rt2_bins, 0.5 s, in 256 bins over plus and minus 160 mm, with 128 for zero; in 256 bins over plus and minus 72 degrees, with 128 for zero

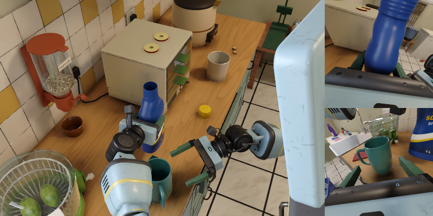R 395 -171 968, 72 64 -27, 66 -75 0, 110. L 529 -261 1069, -5 -95 -31, -100 5 0, 64. Camera 264 362 1784, 24 -66 -71, -94 -34 -1

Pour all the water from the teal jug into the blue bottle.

0 159 155 118 128 128 126 0 128 128 128 128 128 128 112
